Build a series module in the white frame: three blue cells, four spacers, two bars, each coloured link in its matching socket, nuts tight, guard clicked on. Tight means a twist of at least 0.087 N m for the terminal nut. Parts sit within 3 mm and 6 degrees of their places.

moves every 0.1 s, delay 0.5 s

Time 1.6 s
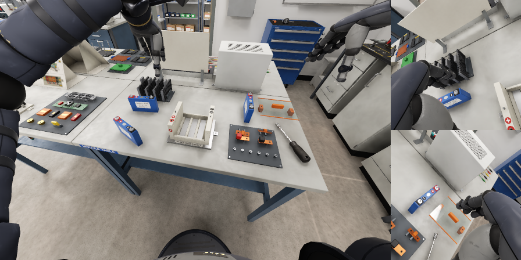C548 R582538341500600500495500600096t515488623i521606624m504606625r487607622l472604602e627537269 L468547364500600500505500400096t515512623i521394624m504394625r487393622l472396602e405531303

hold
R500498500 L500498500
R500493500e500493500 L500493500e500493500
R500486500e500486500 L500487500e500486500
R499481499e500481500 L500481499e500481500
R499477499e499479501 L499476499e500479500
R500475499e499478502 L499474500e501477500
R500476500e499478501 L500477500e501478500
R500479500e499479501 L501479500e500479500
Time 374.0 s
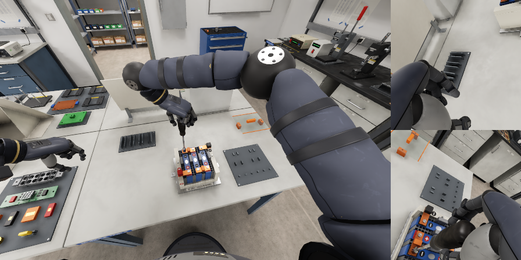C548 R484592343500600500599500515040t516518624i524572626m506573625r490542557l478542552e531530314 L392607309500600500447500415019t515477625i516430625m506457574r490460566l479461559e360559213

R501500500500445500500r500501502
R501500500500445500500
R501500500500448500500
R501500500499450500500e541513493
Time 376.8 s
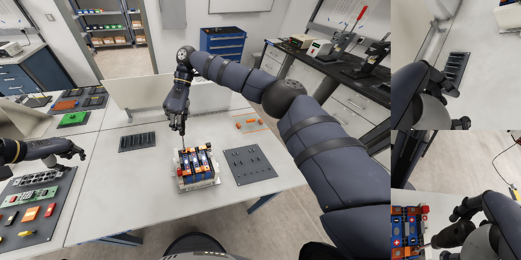C548 R484592343500600500462500407044t515517624i524576626m506576625r490540566l479539559e550549320 L392607309500600500447500415019t515477625i516430625m506457574r490460566l479461559e360559213

Rt500499500i500499500m500498500
Rt501507499i499497499m500498499
Rt501515497i499494498m500495498r500500497l500500497
Rt502521494i499491497m499493497l501500497
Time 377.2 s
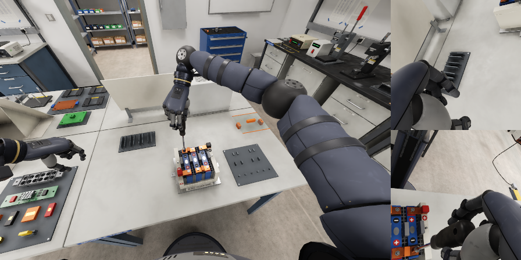C548 R484592343500600500462500407031t515523624i524568626m506569625r490540566l479539559e550549320 L392607309500600500447500415019t515477625i516430625m506457574r490460566l479461559e360559213

R501500500500504500500t502519495m499492497r500500497
R501500500501523500500t502519495i499489497m500490497r500500497l501501498
R500500500501544500500t501518495m500490497l500500498e548499497
R502500500500554501500r500500497l500500498 Le500499500
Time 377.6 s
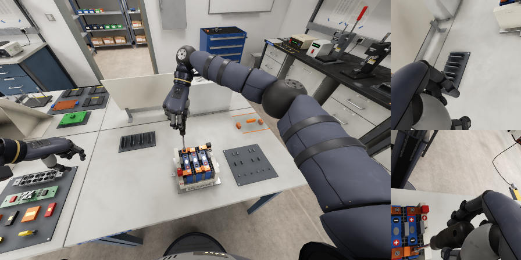C548 R484592343500600500462500407028t515523625i523565626m506567625r490540566l479539559e551549320 L392607309500600500447500415019t515477625i516430625m506457574r490460566l479461559e360559213

R503500500500555501500t502519495r500500497l500500498
R501500499500551501500
R499500499500547501500r500501498l500501498e533478488
R498500500501543501500
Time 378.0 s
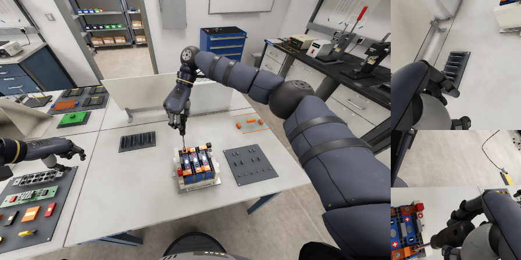C548 R484592343501600501441501419026t515525624i524565625m506567625r490540561l479540556e556550320 L392607309500600500447500415019t515477625i516430625m506457574r490460566l479461559e361558213

R499500500501539501500e512466490
R500500499500537501500r499501499l500501499
R501500499500536500500
R501500499500536500500e492483498
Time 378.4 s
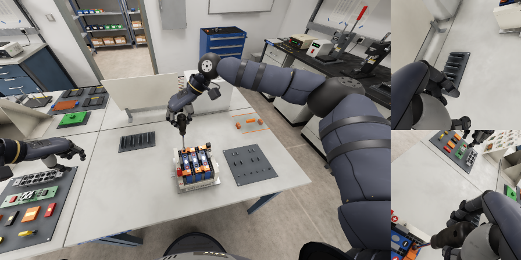C548 R484592343501600501401501485026t514525624i524564625m506567625r490540558l479540553e576546316 L392607309500600500447500415019t515477625i516430625m506457574r490460566l479461559e359558213

R499500500500536500500t504519495r500501499e492503504
R499500501500538500500
R500500501500544500500
R500500500500550500500
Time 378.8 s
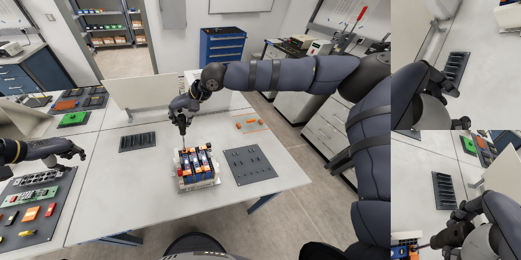C548 R484592343501600501410500543026t514525624i524564625m506567625r490541557l478541552e582532312 L392607309500600500447500415019t515477625i516430625m506457574r490460566l479461559e360558213

R499500499500553500500
R499500500501555500500
R499500500500556500500e447498503
R499500500500556500500
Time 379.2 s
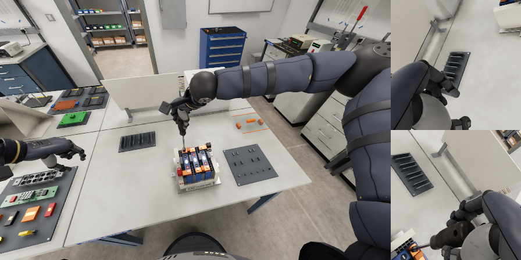C548 R484592343501600500447500585026t515525624i524564625m506567625r490542556l478542551e578529312 L392607309500600500447500415019t515477625i516430625m506457574r490460566l479461559e360558213

R500500500500556499500
R500500499499556500500
R500500499499556500500
R501500499499553500500e467506495
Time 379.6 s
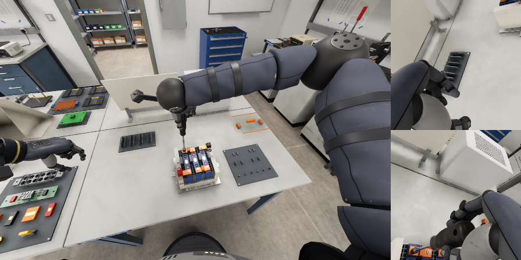C548 R484592343500600501524499597026t515525624i524564625m506567625r490542556l478542551e560526316 L392607309500600500447500415019t515477625i516430625m506457574r490460566l479461559e360558213

R500500499500543500500e473494492
R500500499500533500500e479493493
R500500499500529500500e484494493
R501500500500524500500e484488491
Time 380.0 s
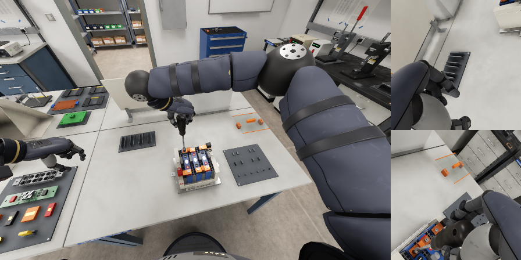C548 R484592343500600501589500546026t515525624i524564625m506567625r490542556l478542551e540530316 L392607309500600500447500415019t515477625i516430625m506457574r490460566l479461559e360558213

R501500501500513500500
hold
hold
hold
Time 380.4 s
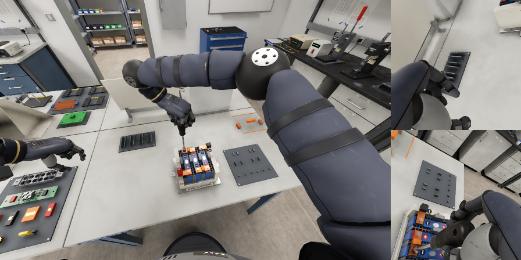C548 R484592343501600501599500486026t515525624i524564625m506567625r490542556l478542551e529531314 L392607309500600500447500415019t515477625i516430625m506457574r490460566l479461559e360558213

hold
hold
hold
R501500499
hold
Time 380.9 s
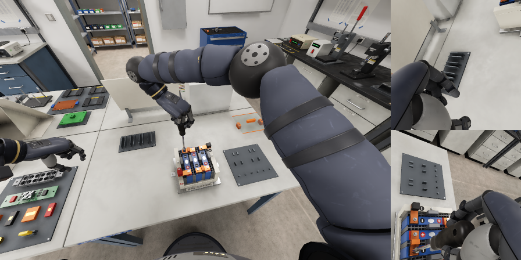C548 R484592343501600501595500469026t515525624i524564625m506567625r490542556l478542551e524528311 L392607309500600500447500415019t515477625i516430625m506457574r490460566l479461559e360558213

hold
R500500500500499500500t501517495i498491497m500492497
R500500500500498500500t500507499i499496499m500497499
R500500500500497500500t500499500i500501500m500501500e502503502
R501500500500494500500t500498500i500502500m500502500e506504503
R501500500500476500500t500498500i500503500m500503500e514507507
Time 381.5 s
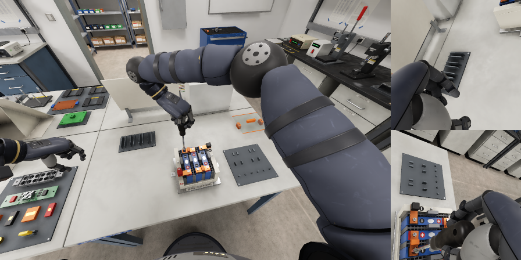C548 R484592343501600501595500469026t515525624i524564625m506567625r490542556l478542551e525528311 L392607309500600500447500415019t515477625i516430625m506457574r490460566l479461559e360558213

R501500500499455500500t500497500i500504500m500504500e525511511
R501500500500447500500t500493500i500510500m500507500r500500503l500499501e531509511
R501500500501446500500t500496500m500506500r500499504l501497503e533502508
R500499500501445500500r500497505l501498505e533483501
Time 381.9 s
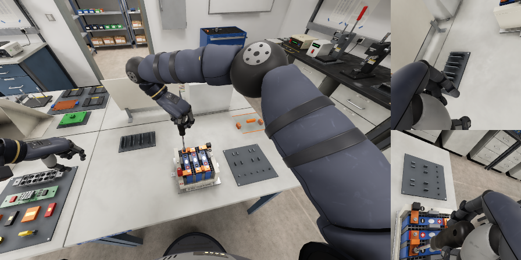C548 R484592343501600501596500472028t515523625i524565626m506567625r490542556l478542551e525528312 L392607309500600500447500415019t515477625i516430625m506457574r490460566l479461559e360558213

R500499500500445499500r500499505l500499503
R500499499499446499500r500500504l500500502
R500500499499446500500r500501503l500500502
R501500500500446500500r500500502
